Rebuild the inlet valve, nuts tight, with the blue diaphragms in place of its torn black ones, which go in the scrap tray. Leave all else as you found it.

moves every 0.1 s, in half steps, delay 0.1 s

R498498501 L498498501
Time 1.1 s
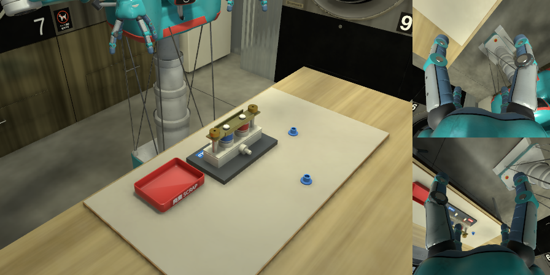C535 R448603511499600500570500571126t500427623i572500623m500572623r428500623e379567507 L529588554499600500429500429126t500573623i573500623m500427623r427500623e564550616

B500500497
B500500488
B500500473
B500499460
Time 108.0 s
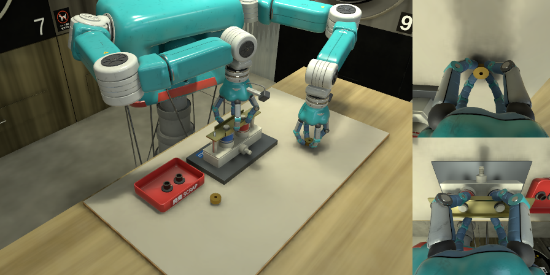C535 R518642470500600500400500496056t500467623i533500623m500536623r464500623e452594440 L573665480500600500599500513021t500517623i517500623m500482623r482500623e603601545

Rt500498500i502500500m500502500r498500500 L478460503500498500500t500493497i490500496m500510496r510500496
R498496501t500497500i503500500m500503500r497500500 L456442507500496500500
R498478501t500496500i504500500m500503500r496500500 L428430509500492500500i491500496m500509496
R499460498499496498500t500501500i498500500m500498500r502500500 L408422511500490500500t500492496i489500495m500511495r511500495
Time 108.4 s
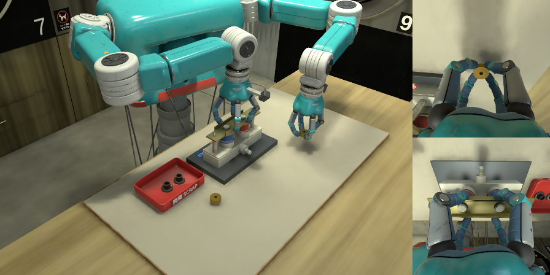C535 R518641470499600500400499495062t500463623i537500623m500539623r461500623e453593440 L567656481500600500599500515022t500517623i517500623m500482623r482500623e603597544

R495460486499472498500t500506499i491500498m500491498r509500499 L396422515500488500500t500491496i488500494m500512494r512500494
R488472469500444500500t500510498i486500497m500486497r514500498 L393426515500488500500t500490496i487500494m500513494r514500494
R484486450500416500500t500502500i498500500m500498500r502500500 L394434513500488500500e460458450
R481494438500398500500t500502501i498500501m500498501r503500501 L400444512500488500500r513499494e454458452
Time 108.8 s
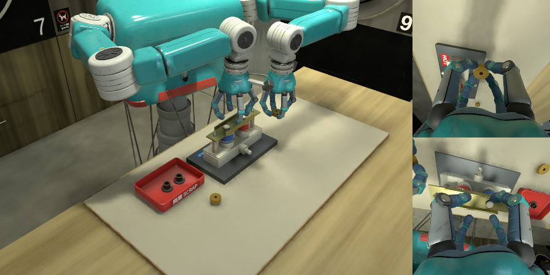C535 R517635465500600500405500467047t500470622i528500621m500530621r469500622e451590439 L545640484500600499597500523021t500517623i517500623m500482623r482500623e597589536

R480498433500390500500t500502502i499500502m500498502r502500502 L426468510501492502500i487499494r513499494
R481502435500386500500i497500501 L457490506501494502500
R482508437500386500500t500504500m500496500r505500500 L482500503
R481512435499386498500t500504499i495500499m500495499r505500499
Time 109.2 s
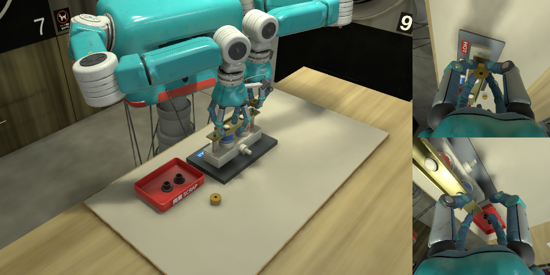C535 R512635451500600500459500409044t500471624i527500623m500529623r471500624e443592436 L531635485500600500596500529021t500517623i517500623m500482623r482500623e590583529

R480516433499386498500t500508498i490500497m500490497r510500497
R481520435497388500500t500501500i501500500m500499500r501500500
R481528435498388501500i503500501
R481538435500386500500t500497501
